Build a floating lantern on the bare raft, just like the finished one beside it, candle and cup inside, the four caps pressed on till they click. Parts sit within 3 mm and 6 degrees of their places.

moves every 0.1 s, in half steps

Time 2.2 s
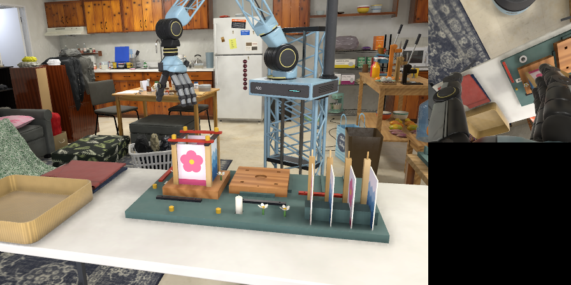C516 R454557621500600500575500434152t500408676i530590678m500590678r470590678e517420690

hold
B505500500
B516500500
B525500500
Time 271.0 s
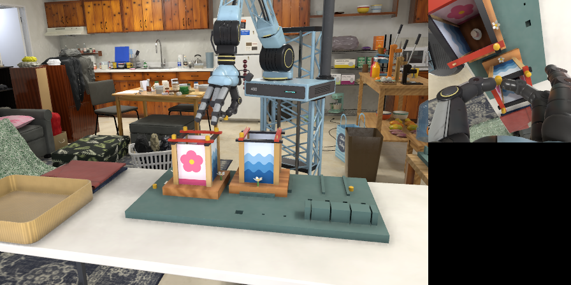C516 R506564555496600494439493421008t500481658i530600673m500513660r470610669e532423649

R573508573502510499500e540464535
R566512568502510499500
R555518556
R540522542502504499500
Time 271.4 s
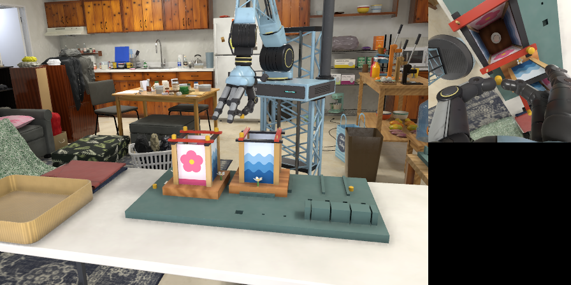C516 R523567571496600495433493426008t500481658i530600673m500513660r470610669e540416656

R524524527502504499500
R512526513
R504524505
R501520502
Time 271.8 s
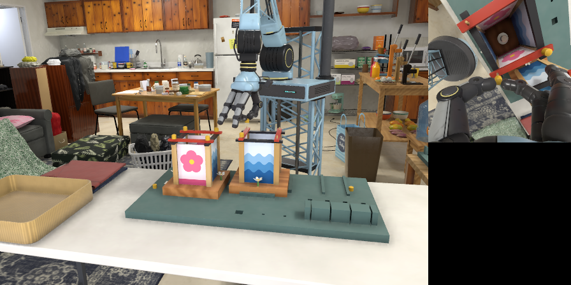C516 R526572575496600495432494427008t500481658i530600673m500513660r470610669e541417655

R501512502
hold
hold
R500500500
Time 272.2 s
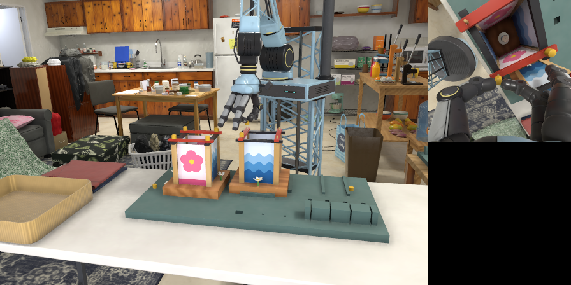C516 R527574575496600496432494427008t500481658i530600673m500513660r470610669e541417654

R499504498500500497500
R497506500502502496500
R497510500
R500512500502500499500
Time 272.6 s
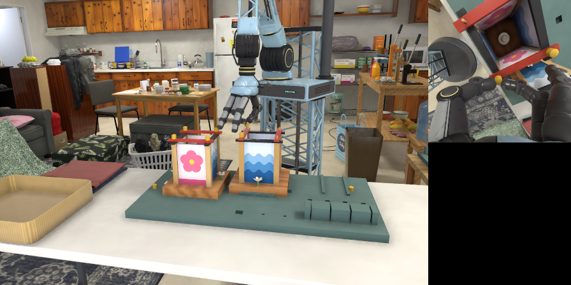C516 R526575575498600497431496428008t500481658i530600673m500513660r470610669e539419652

R500510500
R500506500
hold
R500500500
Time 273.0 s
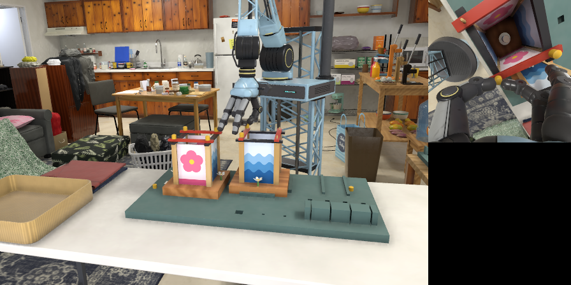C516 R526577575498600497431496427008t500481658i530600673m500513660r470610669e538419651

hold
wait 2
R500502500t500505498i500502500m500492496r500502499
R500504500t500510496i500504498m500484491r500503498
R500506500t500515492i500502499m500476484r500502499
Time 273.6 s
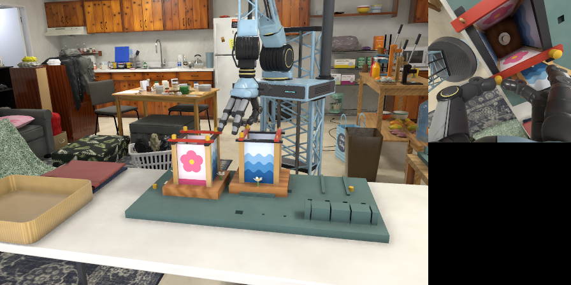C516 R526577575498600497431496427008t500481658i530602673m500513660r470611668e538420651

R501510502t500517491i500497501m500474483r500499500
R498512501i500494503m500474482r500497502
R498516501t500516491i500494503r500496503
R500516500t500514492m500478486r500494504
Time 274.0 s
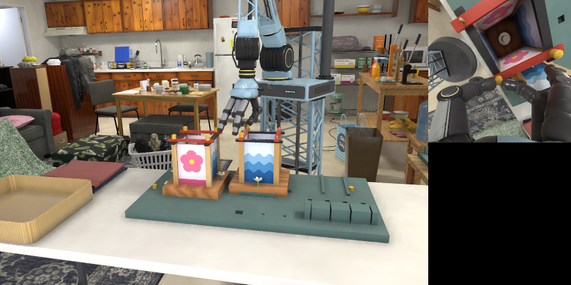C516 R526577575498600497431496427008t500482658i530599674m500513659r470610669e538420651

R500518500t500512493i500500501m500481489r500498501
Rt500510495i500503498m500484492r500503498
R498518501t500508497i500506497m500488495r500504497
Rt500505498i500508495m500492497r500503497
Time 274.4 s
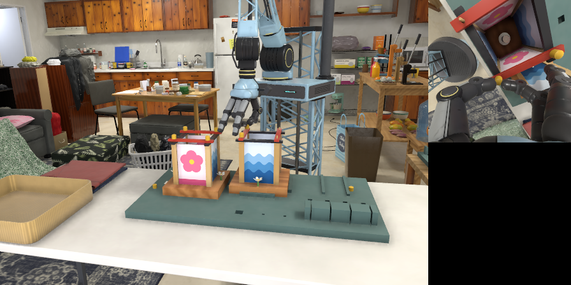C516 R526578575498600497431496427008t500482657i530600674m500513659r470610669e538420650

Rt500504499i500510494m500495499r500505496
R500516500i500510494r500504497
R500508500i500509494r500504497
R500500503t500503500i500505497m500496500
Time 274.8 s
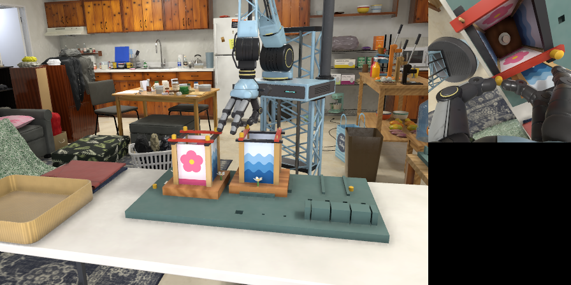C516 R526578575498600497431496427008t500482657i530611667m500513658r470613666e538420650

Rt500501500i500498501m500498500r500499500
R500502500t500500499i500494504m500500499r500498501
Rt500499499m500501499
Rt500498499i500497502m500502499
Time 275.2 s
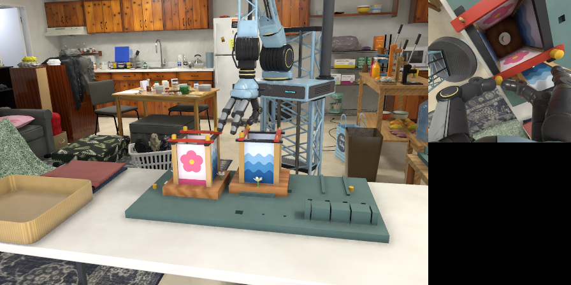C516 R526578575498600497431497427008t500481656i530608669m500513658r470612666e538420651

Rm500502500
Rt500496500m500504500
Rt500493501i500505497m500510501r500504498
Rt500491502i500511493m500515502r500507495
